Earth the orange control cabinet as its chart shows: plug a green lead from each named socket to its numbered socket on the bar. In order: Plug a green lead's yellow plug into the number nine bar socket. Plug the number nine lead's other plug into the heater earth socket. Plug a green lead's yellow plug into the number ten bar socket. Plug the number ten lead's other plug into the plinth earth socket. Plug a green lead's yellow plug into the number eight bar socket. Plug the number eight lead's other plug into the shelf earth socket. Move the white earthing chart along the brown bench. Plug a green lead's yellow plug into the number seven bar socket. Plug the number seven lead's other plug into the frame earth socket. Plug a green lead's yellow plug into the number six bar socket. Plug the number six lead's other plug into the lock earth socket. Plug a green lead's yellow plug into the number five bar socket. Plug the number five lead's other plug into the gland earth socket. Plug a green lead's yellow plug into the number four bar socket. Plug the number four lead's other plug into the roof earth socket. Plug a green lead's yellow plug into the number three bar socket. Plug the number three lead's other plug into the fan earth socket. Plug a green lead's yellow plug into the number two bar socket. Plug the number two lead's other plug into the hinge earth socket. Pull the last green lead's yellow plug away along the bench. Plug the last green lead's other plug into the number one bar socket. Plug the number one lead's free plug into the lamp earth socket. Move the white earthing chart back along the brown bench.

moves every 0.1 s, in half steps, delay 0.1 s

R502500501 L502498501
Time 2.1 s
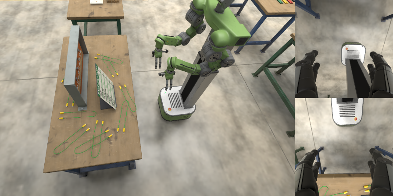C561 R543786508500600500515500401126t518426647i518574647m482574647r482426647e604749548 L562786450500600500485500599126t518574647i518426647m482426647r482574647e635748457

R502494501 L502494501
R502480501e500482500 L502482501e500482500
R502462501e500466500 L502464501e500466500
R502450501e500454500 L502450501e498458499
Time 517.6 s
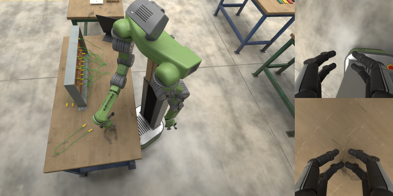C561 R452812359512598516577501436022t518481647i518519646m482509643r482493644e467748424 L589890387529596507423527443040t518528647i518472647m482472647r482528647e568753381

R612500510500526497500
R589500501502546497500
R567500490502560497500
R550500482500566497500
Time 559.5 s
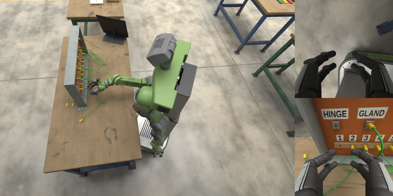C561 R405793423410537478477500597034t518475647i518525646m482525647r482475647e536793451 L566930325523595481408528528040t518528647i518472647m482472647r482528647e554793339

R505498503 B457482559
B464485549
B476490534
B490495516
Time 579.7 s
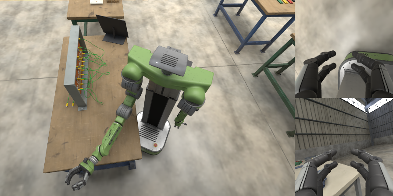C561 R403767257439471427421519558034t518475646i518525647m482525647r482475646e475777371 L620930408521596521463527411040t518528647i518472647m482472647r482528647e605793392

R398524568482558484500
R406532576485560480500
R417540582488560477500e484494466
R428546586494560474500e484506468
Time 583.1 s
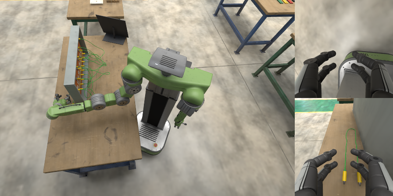C561 R349803413489559580599500514034t518475646i518525647m482525647r482475646e430762384 L620929408521596521464527411040t518528647i518472647m482472647r482528647e605793393

hold
hold
R501510497500506500500t500505500i500494500m500495500r500505500
R500524496500510500500
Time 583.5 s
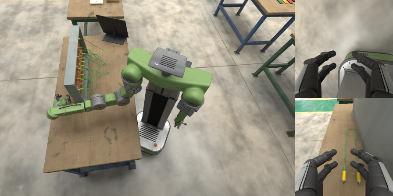C561 R349804413490559580599500512032t518476646i518524647m482524647r482476646e429762383 L620930408521596521464527411040t518528647i518472647m482472647r482528647e605793393

R500534496498510501500t500505500m500495500r500505500
R502538495498508501500t500503499i500494498m500495498r500505498
R503536497501506502500t500510497i500484495m500485495r500515495
R501532497t500502499i500496499m500496499r500503499
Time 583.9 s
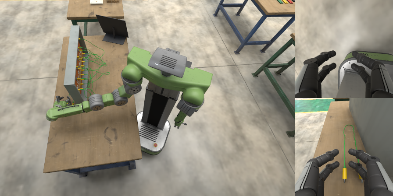C561 R349811412495559581600500506020t518481646i518517646m482518645r482482645e425763382 L620929408521596521464527411040t518528647i518472647m482472647r482528647e605793393

R502522499498502501500t500498501i500505502m500504502r500496502
R502512499t500495502r500493503
hold
hold
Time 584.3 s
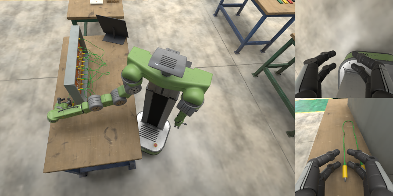C561 R349816412496559581600500505020t518482646i518518647m482518646r482482646e424763382 L620929408521596521464527411040t518528647i518472647m482472647r482528647e605793393

hold
R502500499m500491500r500509500
Rm500483493r500517493
Rm500483493r500517493
Rm500484492r500516492
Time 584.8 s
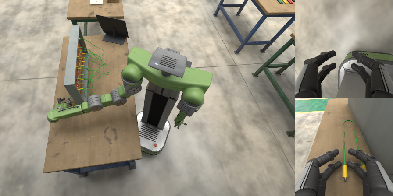C561 R349816412496559580600500505022t518481646i518519647m482509644r482491644e424764382 L620930408521596521464527411040t518528647i518472647m482472647r482528647e605793393

Rm500484492r500516492
hold
hold
R503498501
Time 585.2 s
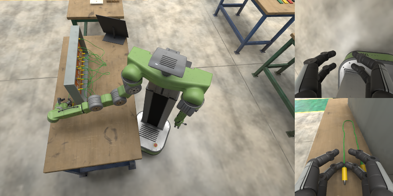C561 R349816412496559580600500505022t518481646i518519647m482508643r482493643e424764382 L620929408521596521464527411040t518528647i518472647m482472647r482528647e605793393

hold
hold
R502498499
hold
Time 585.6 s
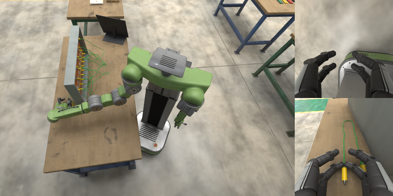C561 R349816412496559580600500505022t518481646i518519647m482508643r482493643e424764382 L620929408521596521464527411040t518528647i518472647m482472647r482528647e605793393

Rt500499500i500501500m500509503r500491503
Rt500494500i500506500m500522504r500478504
Rm500524504r500475504
Rm500514502r500486502
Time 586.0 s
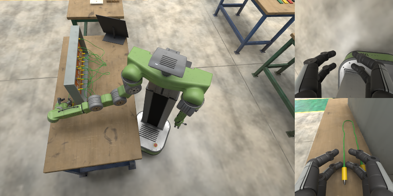C561 R349816412496559580600500505028t518478647i518522647m482520646r482480646e424764382 L620929408521596521464527411040t518528647i518472647m482472647r482528647e605793393

Rm500507500r500496500
Rm500502500r500501500
R502498499r500502499
R503490501m500499500r500503499
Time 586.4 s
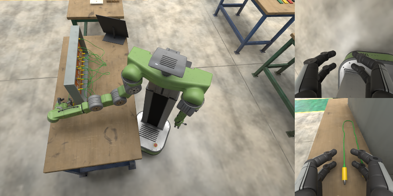C561 R349816412496559580600500505033t518475647i518525647m482529647r482472647e424764382 L620930408521596521464527411040t518528647i518472647m482472647r482528647e605793393

R503480501
R503466501m500497500r500502500
R502458499m500497499
R502460499
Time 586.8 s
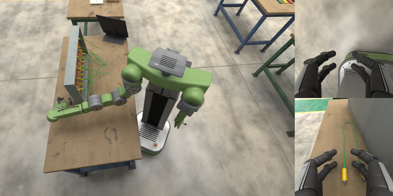C561 R349811412496559580600500505033t518475647i518525647m482527647r482474646e425762382 L620929408521596521464527411040t518528647i518472647m482472647r482528647e605793393

R503470501500502500500m500498500
R503482501
hold
hold
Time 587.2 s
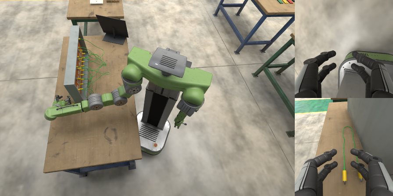C561 R349806412496559580600500504033t518475647i518525647m482525647r482475646e425760382 L620929408521596521464527411040t518528647i518472647m482472647r482528647e605793393

R503508497502500499500t500503500i500497500m500497500r500502500
R502518495t500505500i500494500m500495500r500505500
R502528495502498499500m500495500
R501530493t500501500i500499500m500499500r500501500
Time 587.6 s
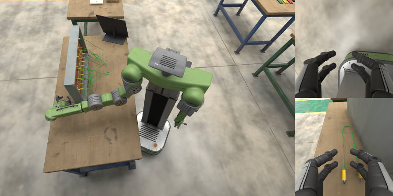C561 R349809411497559581600500504026t518479646i518521647m482522647r482478646e425761382 L620929408521596521464527411040t518528647i518472647m482472647r482528647e605793393

R502530495t500506498i500490497m500491497r500509498
R501524497t500501500i500499500m500498500r500502500
R502518499t500504499i500494498m500494498r500505498
R502510499t500498501i500504501m500503501r500498501
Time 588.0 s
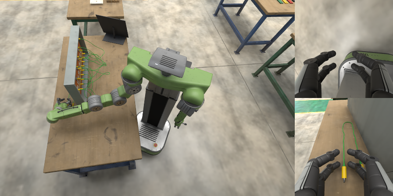C561 R349815411496558581600499505017t518482646i518516646m482517646r482483646e424763381 L620929408521596521464527411040t518528647i518472647m482472647r482528647e605793393

Ri500503501
hold
Rr500498501
Rr500498501
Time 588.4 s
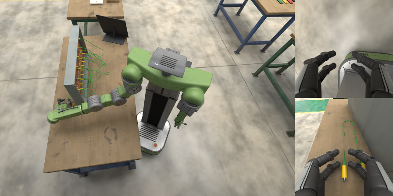C561 R349816410496558581600500505021t518481646i518518647m482519646r482482646e424764381 L620930408521596521464527411040t518528647i518472647m482472647r482528647e605793393

Rm500491500r500500501
Rm500483493r500502500
Rm500483493r500517493
Rm500484492
Rm500485491
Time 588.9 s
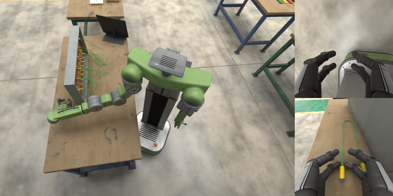C561 R349816410496558581600499505021t518481646i518518647m482505641r482488644e424764381 L620930408521596521464527411040t518528647i518472647m482472647r482528647e605793393

hold
hold
Rm500488493r500512495
Rm500489494
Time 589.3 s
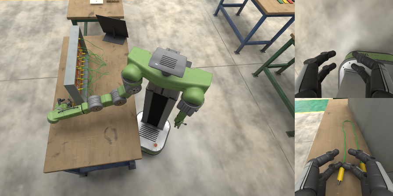C561 R349816411496558581600499505021t518481646i518518647m482502640r482488644e424764381 L620930408521596521464527411040t518528647i518472647m482472647r482528647e605793393

hold
hold
Rm500520508r500491503
Rm500524508r500490503
R497498499m500525507r500489503
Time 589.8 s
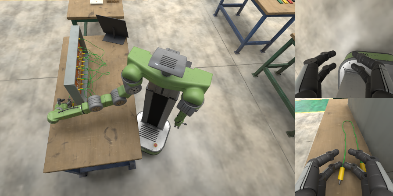C561 R349816410496558581600499505021t518481646i518518647m482516646r482484646e424764381 L620929408521596521464527411040t518528647i518472647m482472647r482528647e605793393

R494498500m500507502r500493502
hold
Rm500497500r500499500
Rm500496499r500500499
